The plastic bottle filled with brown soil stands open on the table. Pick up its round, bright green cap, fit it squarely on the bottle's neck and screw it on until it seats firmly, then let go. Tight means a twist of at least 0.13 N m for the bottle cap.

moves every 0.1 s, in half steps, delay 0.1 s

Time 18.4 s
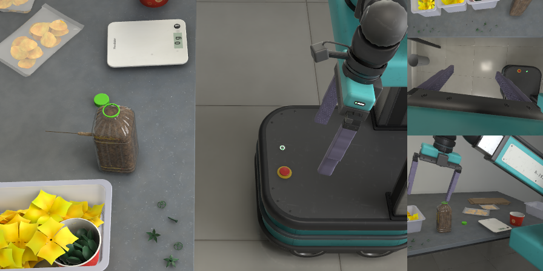C554 R556757433477595481507521598128e578701467

hold
R490502503
R476504505498502501500
R449508512494504500500
R423512520492506500500
R406516527490508501500
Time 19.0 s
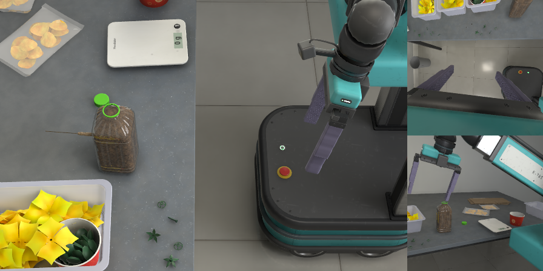C554 R546759435476595479510524597128e571703471

R399518533490508501500
R397518540490508503500
R398518542493508504500
R401518545493508504500
R402518549495508504500
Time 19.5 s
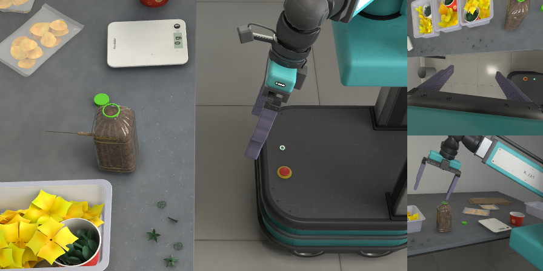C554 R523763444474593473515531594128e555708481

R403518553495510504500
R403518555497510503500
R406518558499508504500
R407518562499508504500
R410518565501508502500
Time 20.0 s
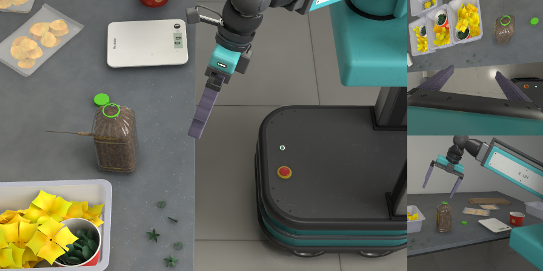C554 R498768458470591472521535591128e537713493

R411518567502510501460
R413518568504508501460
R416520572504508501460
R419520573506508498500
R420522577506508498500
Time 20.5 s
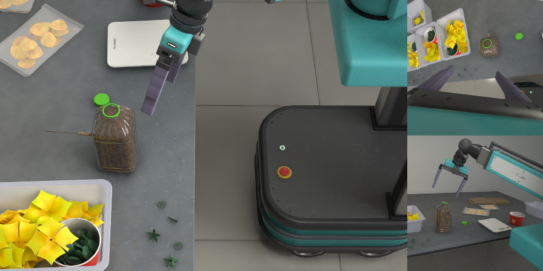C554 R473774478468592477529533590112e515717507

R422522578507508496463
R427524579507508496500
R429526580509506493500
R432530582509506493500
R434536583510506491500
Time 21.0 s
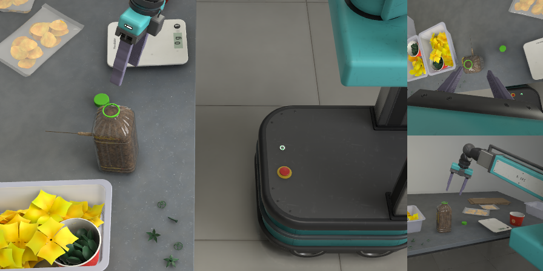C554 R454780499472595484535525590075e496721520

R439540584510506491500
R443548583509504489500
R448556579509504487500
R456568573509502487500
R463578567509500487500
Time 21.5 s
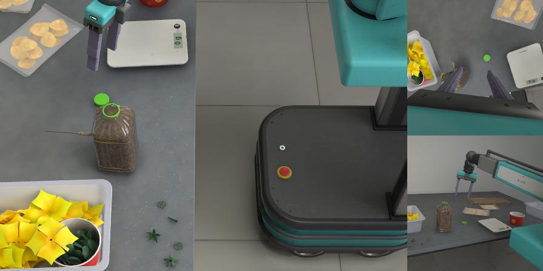C554 R440792518481598492541516590075e479727530

R472588556508498485500
R480596545508496485500
R490598530508494485500
R495596520508492485500
R499576511505492488500
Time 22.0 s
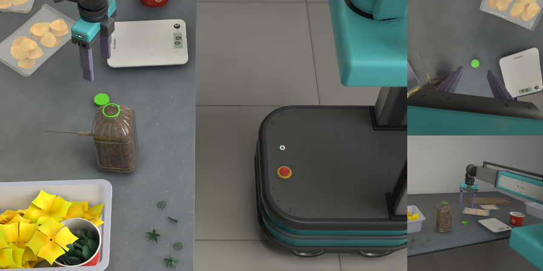C554 R435816531495600498539504592075e464745537

R501552504502494493500
R502526501501498498500
hold
R499500498500500500500
hold
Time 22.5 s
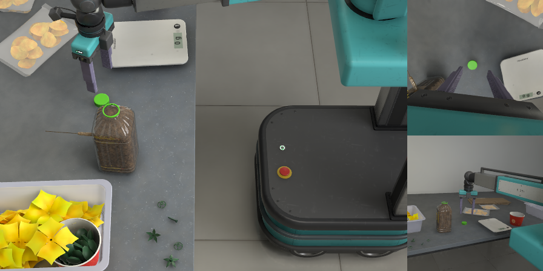C554 R435826532500600500535500593075e460756537

hold
R499510496
R496524493
R495540491
R497550490500500500481
R498554492
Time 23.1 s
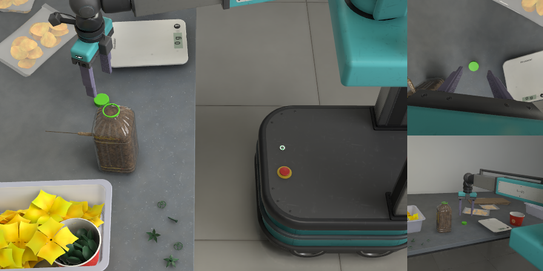C554 R435832530500600500535500594075e459762535

R496554495
R499548498
R500540500
R500528500
R500516500
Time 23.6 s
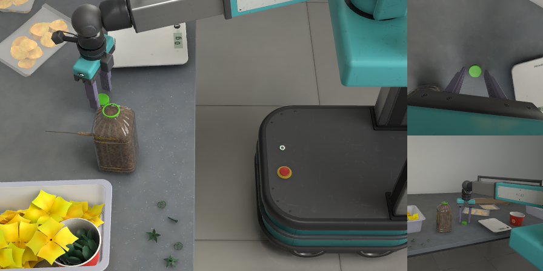C554 R434844529500600500535500594056e459771534

R500506500
R500502500
R500500500500500500469
hold
hold
hold
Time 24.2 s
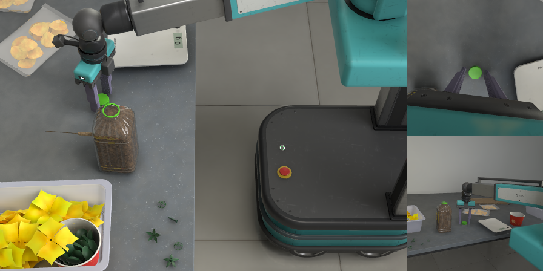C554 R434846529500600500535500594056e459773534

hold
hold
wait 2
R500486500500502500500
R501466498500504500500
R504438491500506500500
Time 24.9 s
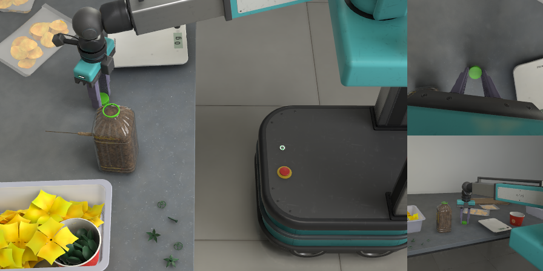C554 R434843529500600500537500593038e459770534

R505416482500508500500
R509406473499510498500
R513404465499508498500
R517404456500506500500
R517406451502506499500
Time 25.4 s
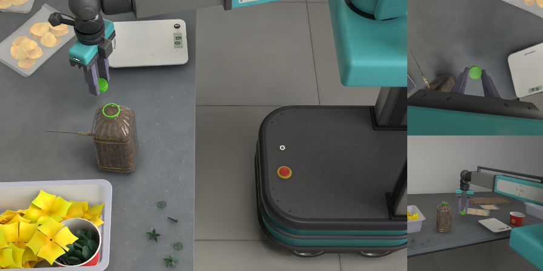C554 R437819521500600500543500590038e461750528

R520412446500506500500
R519416443499504498500
R523420435499504498500
R523424429
R526432424
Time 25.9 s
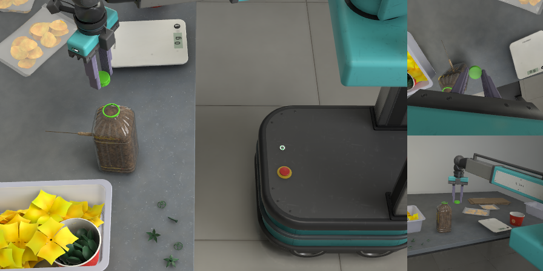C554 R442799507500600500547500588038e465734517

R528440421
R529454419
R528468423
R521484442
R512496463498498501500
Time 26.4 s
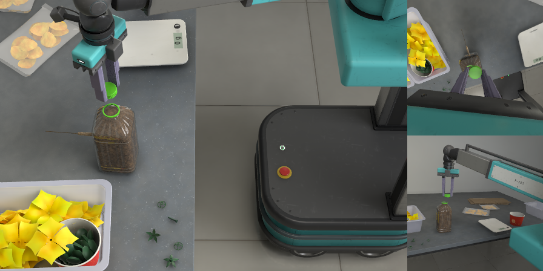C554 R449787487500600501547499588038e470722499

R506502484
hold
hold
hold
R498506501
R498514501
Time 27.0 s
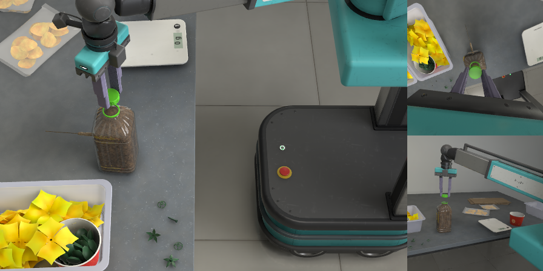C554 R450787484500600500546500589038e472722495

R496518501
R496522499
R498524499
R500526500
R500524500
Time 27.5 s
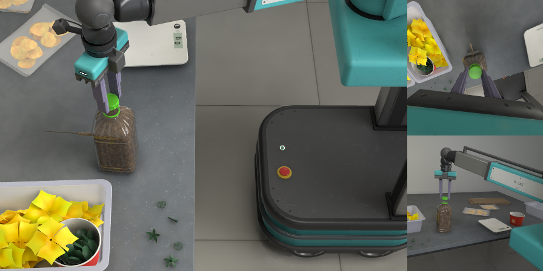C554 R449792484500600500546500589038e471726495

R498520501
R498514501
R500510500
hold
hold
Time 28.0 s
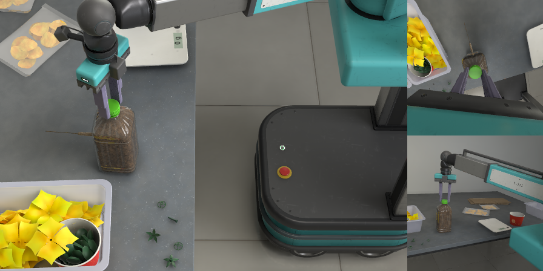C554 R449796484500600500546500589038e471729495

R498506501500516500500
R498508501500536500500
R498508501500562500500
R498508501499580498500
R500508500499590498500
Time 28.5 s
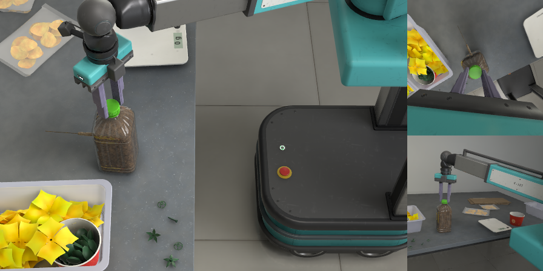C554 R449796484500600500566500575038e471730495

R500508500500594500500
R500508500502594499500
R500506500499594498500
R500506500499594498500
R500506500500594500500
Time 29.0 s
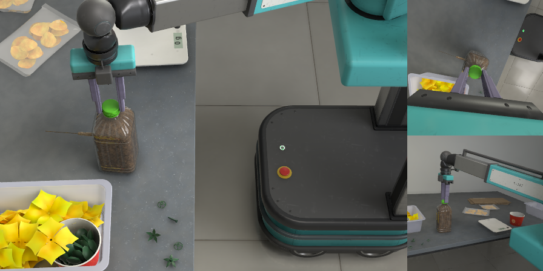C554 R449796484500600500600500503038e471730495

R500506500500594500500
R500506500499594498500
R500506500499594498500
R500506500499594498500
R500506500499594498500
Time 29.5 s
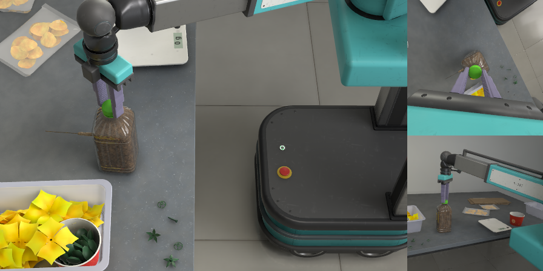C554 R449796484500600500569500428038e471730495

R500506500499594498500
R500506500500594500500
R500504500500594500500
R500504500498594499500
R500504500498594499500
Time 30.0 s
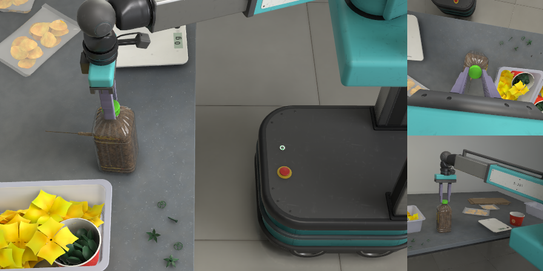C554 R449796484500600501493500400038e471730495

R500504500500594500500
R500504500500592500500
R500504500498592501500
R500504500498594501500
R500504500498594501500
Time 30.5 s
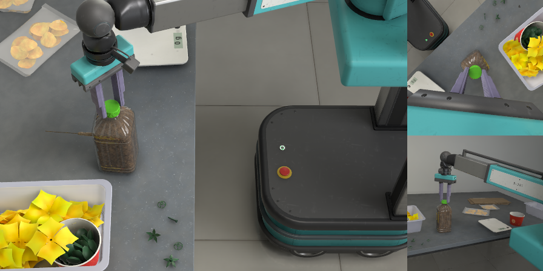C554 R449796484500600500422500438038e471730495

R500504500498592501500
R500502500498582501500
R500502500500570500500
R500504500501556502500
R500506500501546502500
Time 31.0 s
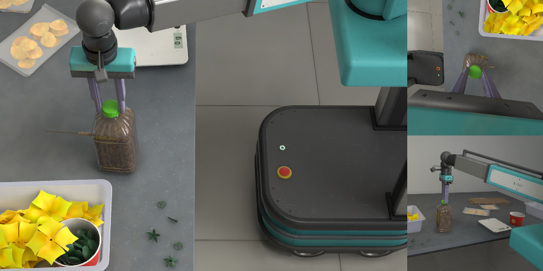C554 R449796484501600500401501513038e471730495

R500508500500538500500
R500508500500534500500
R500510500501524502500
R500510500501514502500
R500508500500510500500
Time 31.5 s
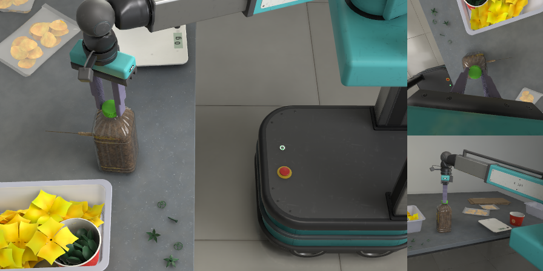C554 R449797484500600500408500539038e471730496

R500508500500508500500
R500508500500508500500
hold
R500508500502504499500
hold
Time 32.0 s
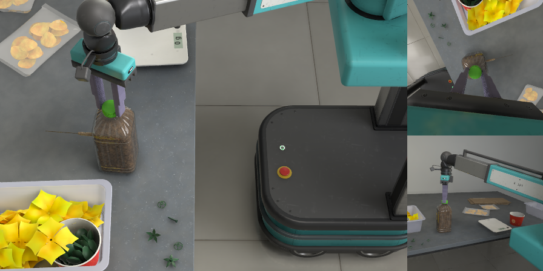C554 R449797484500600499411500545038e471730496

hold
R500504500501502502510
R500500500501502502520
hold
hold
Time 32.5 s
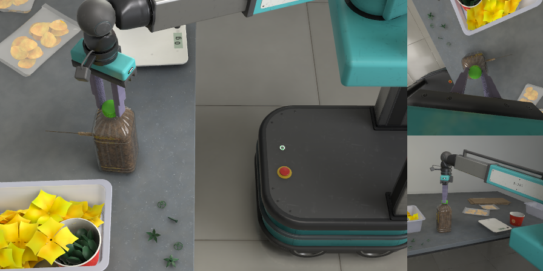C554 R449797484500600500411500546038e471730496

hold
hold
hold
R500496500500500500517
R498484499
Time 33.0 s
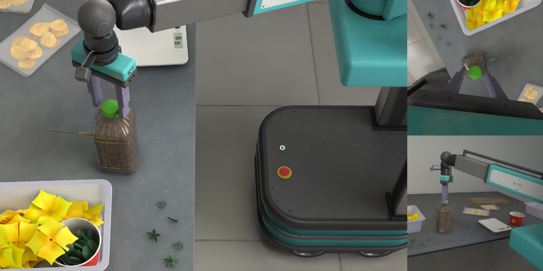C554 R449797484500600500411500546058e472730495

R498466499497500505500
R493448498490500522500
R490436494480500539500
R488436493474500547500
R486440494472500549500
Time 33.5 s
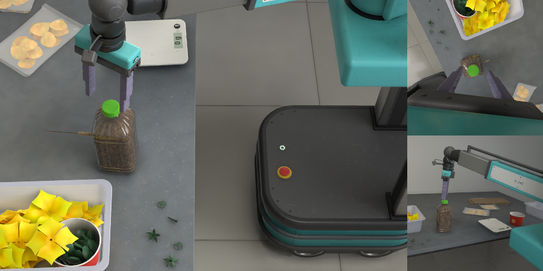C554 R448787483485599493412490546075e480723500

R486444494472500549500
R488444493475500551500
R488446493474500549500
R490452493475500544500
R491464496483500534500
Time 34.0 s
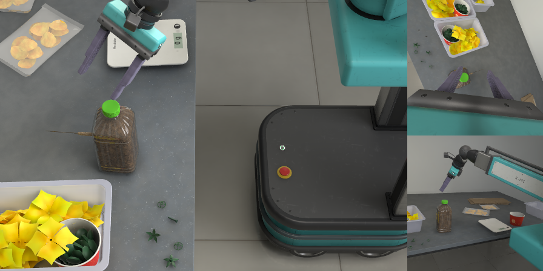C554 R445772481445578471422464552075e505723513

R495476497490500522500
R498488499495500512500
hold
R498500501498500501500
hold
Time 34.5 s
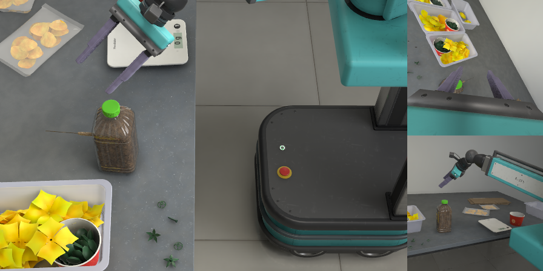C554 R444766481432564465430455555075e513727517

hold
hold
hold
hold
hold
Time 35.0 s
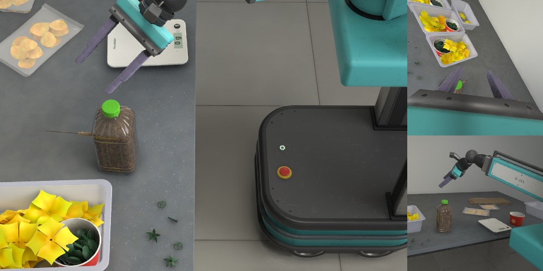C554 R443766481432564464429456556075e513727517

hold
hold
hold
hold
hold
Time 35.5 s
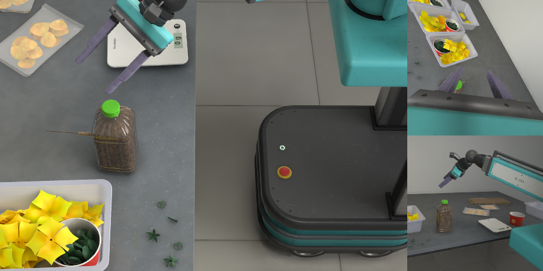C554 R443766481432564464429456556075e513727517

done
